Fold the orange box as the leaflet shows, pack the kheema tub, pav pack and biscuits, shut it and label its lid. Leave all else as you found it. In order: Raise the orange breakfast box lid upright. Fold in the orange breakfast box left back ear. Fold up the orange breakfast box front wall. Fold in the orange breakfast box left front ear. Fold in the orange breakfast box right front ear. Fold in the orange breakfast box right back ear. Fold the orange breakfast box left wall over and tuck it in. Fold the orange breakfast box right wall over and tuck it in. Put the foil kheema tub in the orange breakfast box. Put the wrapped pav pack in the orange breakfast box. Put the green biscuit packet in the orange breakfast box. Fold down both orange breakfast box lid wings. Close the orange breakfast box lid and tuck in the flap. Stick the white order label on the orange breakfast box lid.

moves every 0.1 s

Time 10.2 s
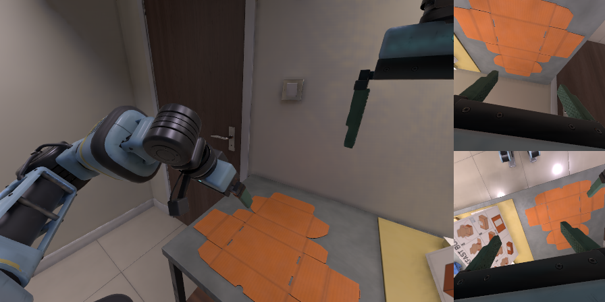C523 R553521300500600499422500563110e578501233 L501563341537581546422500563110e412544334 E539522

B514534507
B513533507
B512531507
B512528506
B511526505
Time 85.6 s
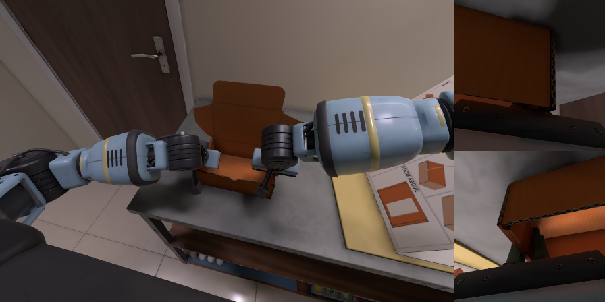C548 R535612333518591538404507528014e587525282 L486614348514579560403499524010e402576304 E513547

R501501500499501498493
R500501500499501498494
R500500500498501498494
R500501500498502498494
R501501500499502497500
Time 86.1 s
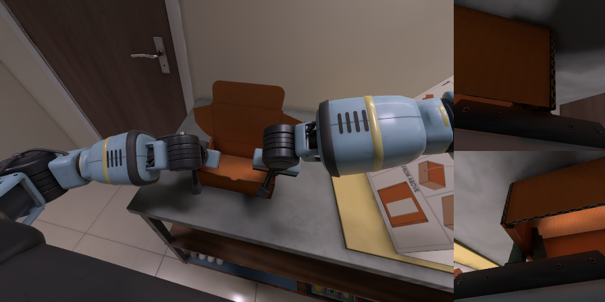C548 R535612333517591538404507527011e587525282 L486614348514579560403499524010e402576304 E513547

hold
hold
R501501501501502498505
R502500502504502498500
R503500504509502496500
R504499506514502494500e489496503
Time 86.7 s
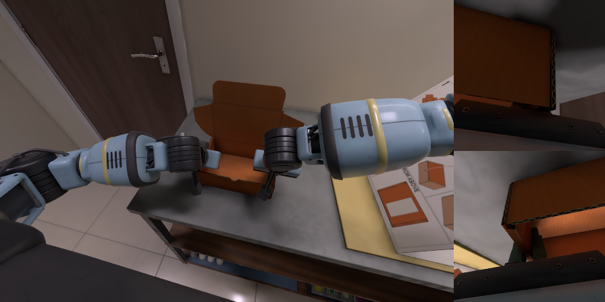C548 R535612333516589543404505527011e588525282 L486613348514578561403499524010e402576304 E513547

R504500506517502493500e487497504
R504500506517502493500e486500505
R503504503511502496500e492505504
R502510502e493506504
R502514501
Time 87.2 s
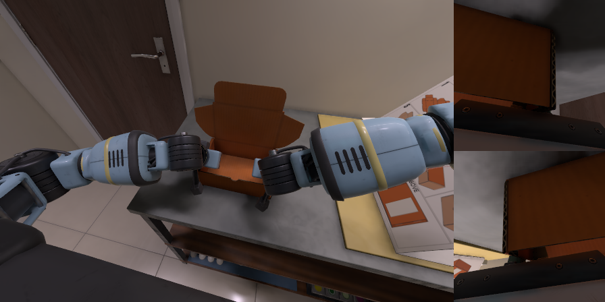C548 R536612335520577561404503527012e585525283 L486614348513579560403499524010e402576304 E513547

R502517501
R502521500
R503523500
hold
R503520501
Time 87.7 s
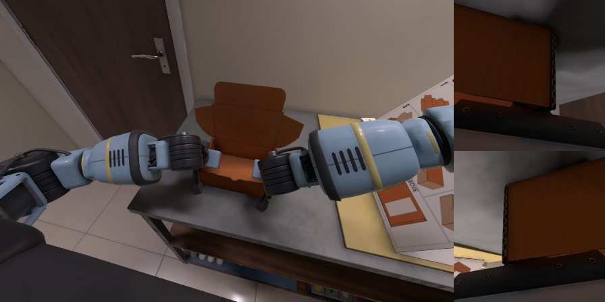C548 R536614335520578560404503527012e586526283 L486614349513579560403499524010e403576305 E513547

R502512502502501497500
R501504502503501498500
R500502502
hold
hold
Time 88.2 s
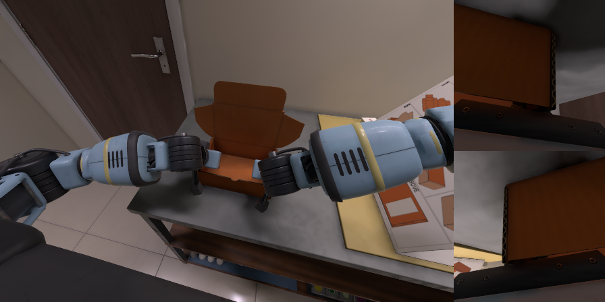C548 R536613335520577560404503528012e586526283 L486614348514578561403499524010e402576304 E513547

hold
R500501501500500500500 L500501501500500500500
hold
hold
hold
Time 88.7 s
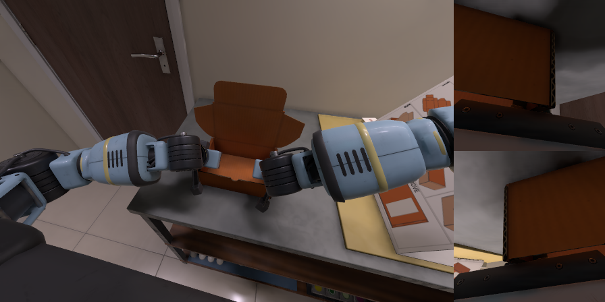C548 R536613335518578560404502527011e587526282 L486614348514579560403499524010e402576304 E513547

R500500500500500500500 L500500500500500500500
hold
hold
hold
hold
R500501500500501499514 L500501500500500500515
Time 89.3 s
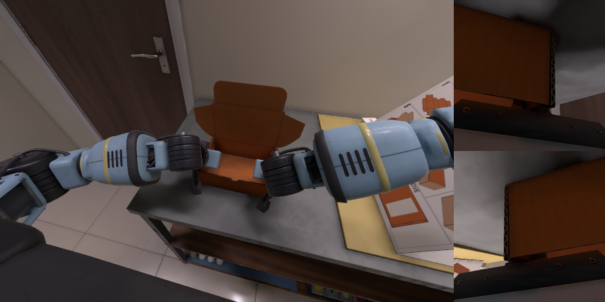C548 R536613335517578561404501527011e587526282 L486614348514579560403499524010e402576304 E513547

hold
hold
L499501500
R499496497495501499500 L498495497497499503500
R497485491486501501500 L496485492489498506500
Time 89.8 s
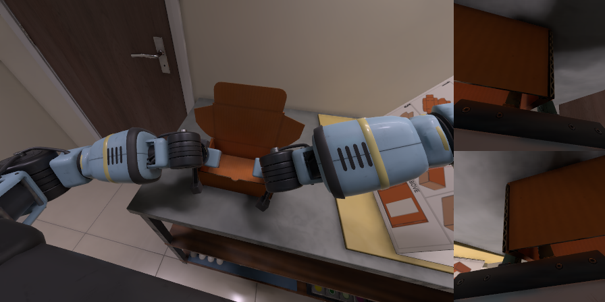C548 R536611333519581555404504528024e587525282 L486612347512582556403498524025e403575304 E513547

R495474487482500505500 L495475487483499505500
R496469484482499507500 L495468483482500504500
R496464482487499506506e514478486 L495463481487501502506
R496459480495499504500e512474484 L494458481494501500500e498479506
R497466483499499502500e510481487 L494465485498501499500
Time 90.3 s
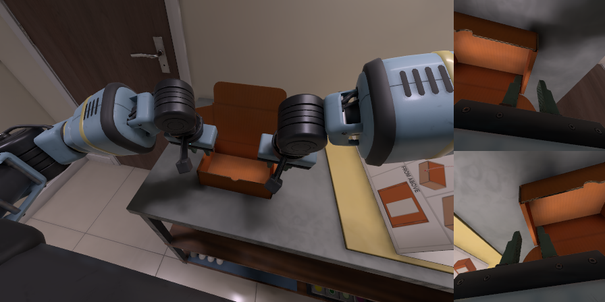C548 R533592324510592537403501525030e593513275 L483592338509592537403499525031e405565309 E513547

R498484492e506490493 L497483493
L499498499
R500502501
L500500500
hold
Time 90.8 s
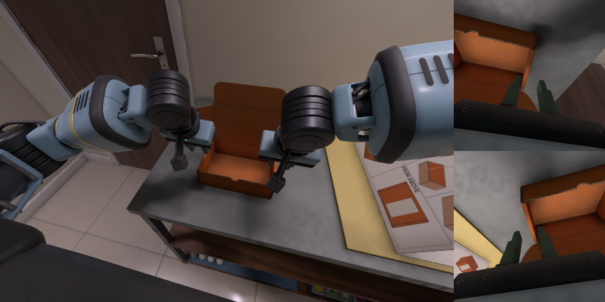C548 R533590323510593536403500525030e594511274 L482590337509593537403499525031e404563309 E513547

hold
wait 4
R500499499
hold
hold
hold
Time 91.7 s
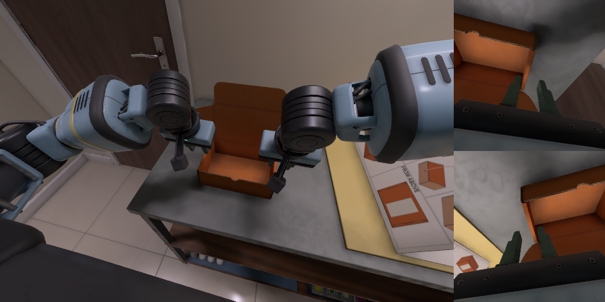C548 R533590323510593536403500525030e594511273 L482590337509593537403499525031e404563309 E513547

R505481494503499500500 L478489504498507503505
R511461487506499499500 L456478508497514507510
R514451481509499498500 L446472509497516509500
R514454480509498498500e522485474 L447474509497516510505
R510472488505499498500e515495485 L448474510497516510500
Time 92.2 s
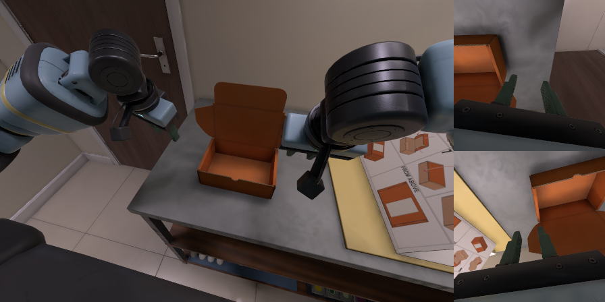C548 R539569315511587548403499523030e603502263 L458578341505595530414488549046e390555303 E513547

L448475510497517510505e470473480
R500500501500500500500 L447475511497517509500e474473480
L447474510497516509505e478481481
L448474509497516510500e483487484
L448474510497517510505e486483485
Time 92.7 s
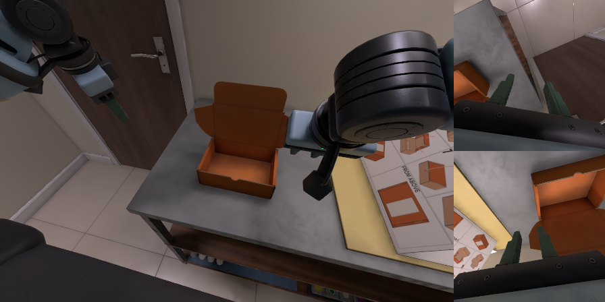C548 R540568315511587549403500523030e605502262 L430564346497597524436479574060e376544292 E513547

L448474511496517510500e488483486
L448474511497516510505e491486489
L448475510497516510500e492486490
Re500499499 L448474510497517509505e494487491
L448473511497517509500e497485493
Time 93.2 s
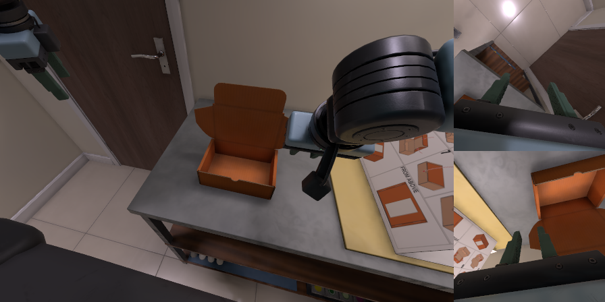C548 R540569315511587549403500523030e604502262 L401550353488597521467476591071e371536286 E513547

L448475511497516510505e498482493
L448472511498517510500e499480494
L448473511498517510505e501482497
L448474511497517510500e504484500
L448474512497517510505
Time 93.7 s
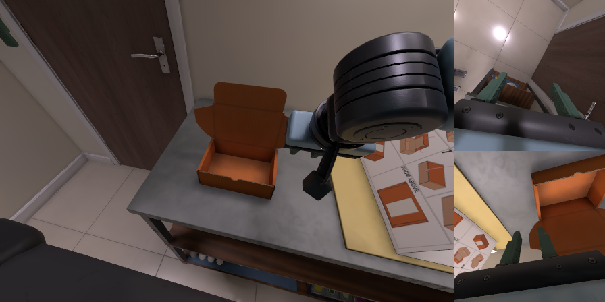C548 R540569315511587549403500523030e604502261 L372535358478595521501479598085e371526284 E513547

L448473512498517510500
L452474512498515510500
L471484507499509507500
L491494503
L499499502
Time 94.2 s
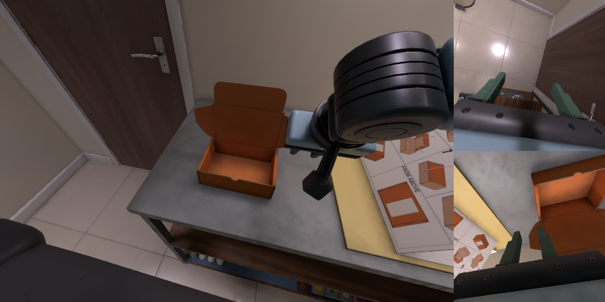C548 R540568315511587549403500523030e604502261 L356526362472593523520483596085e375520286 E513547

hold
hold
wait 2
B500499498
B500495491
B500490482
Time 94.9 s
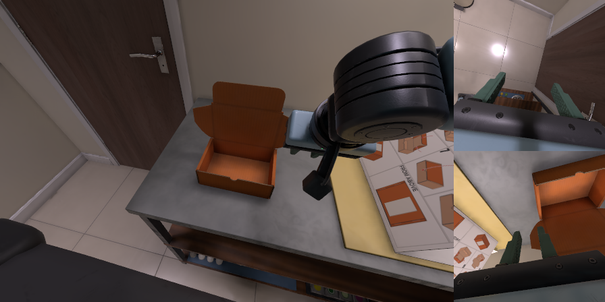C548 R540568315511587549403500523030e605502261 L356527362472593523520482596085e376520286 E513547

B499485472
B499480463
B499476454
B498472447
B498469442
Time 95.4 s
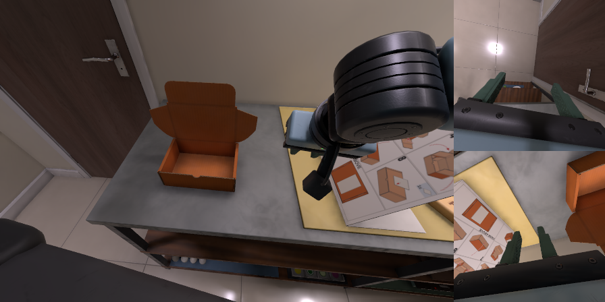C548 R540568315511587549403500523030e605502261 L356527362472593523520482596085e376520286 E513547

B497467438
B497465434
B497464431
B497464431
B497464432
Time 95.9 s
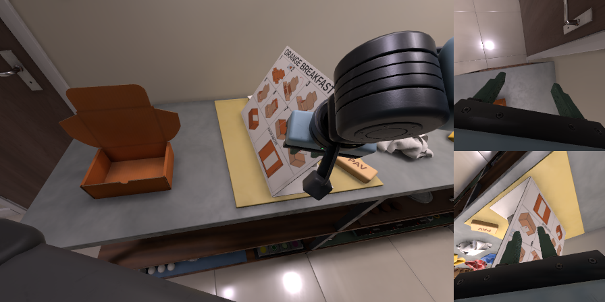C548 R540568315511587549403500523030e604502261 L356527362471593523520483596085e375520286 E513547

B497466435
B498468439
B498470444
B498473450
B498478457
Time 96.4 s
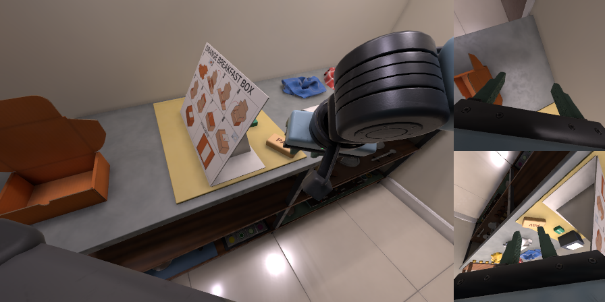C548 R540569315511587549403500523030e604502261 L356526362471593523520483596085e375520286 E513547

B499482465
B500487475
B500492485
B501497493
B505500490
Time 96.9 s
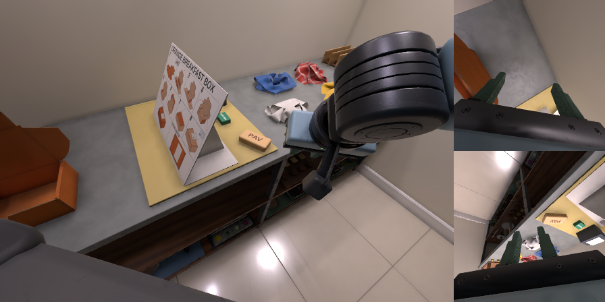C548 R540568315511587549403500523030e604502262 L356526362471593523520482596085e375520286 E513547

B514501477
B525501461
B534501447
B539500438
B541500433
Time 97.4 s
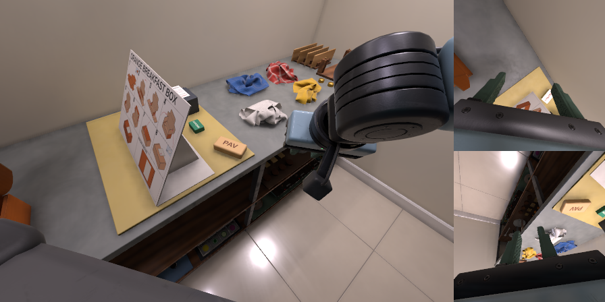C548 R540568315511587549403500523030e605502261 L356527362471593523520482596085e375520286 E513547

B541500433
R500500499 B539500437
B533500446
B525501459
B516501475
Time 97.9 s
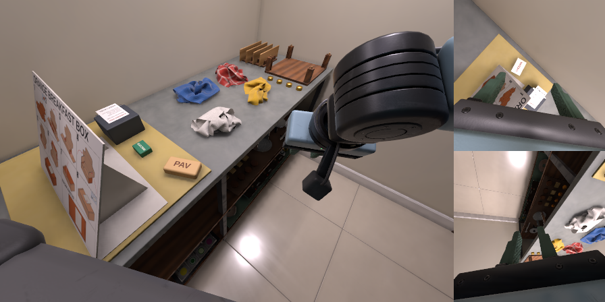C548 R540569315511587548403500523030e604502261 L356527362471593522520483596085e375520285 E513547

B506500491
hold
hold
hold
hold
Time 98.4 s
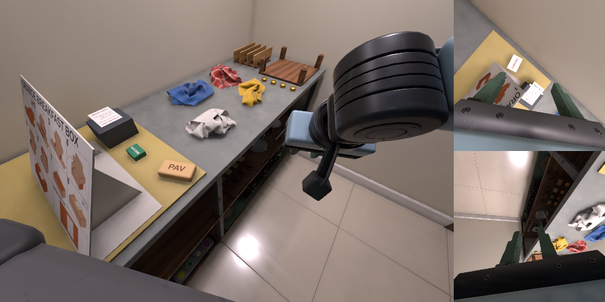C548 R540568315511587549403500523030e604502262 L356526362471593523520482596085e375520287 E513547

hold
hold
hold
L492520512
L483540524500501500500
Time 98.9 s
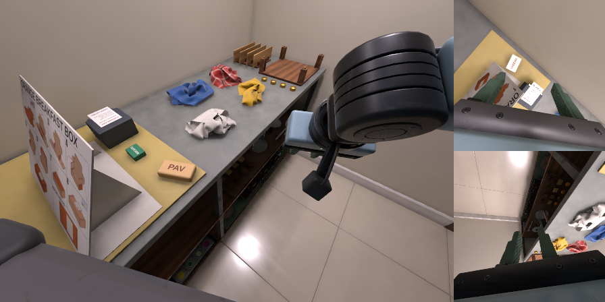C548 R540568315511587549403500523030e604502262 L354530364471593523520482596085e375521287 E513547

L480549527
L482548525500501500500
L486546517498501498500
L491545508496501495500
L496545497495501493500
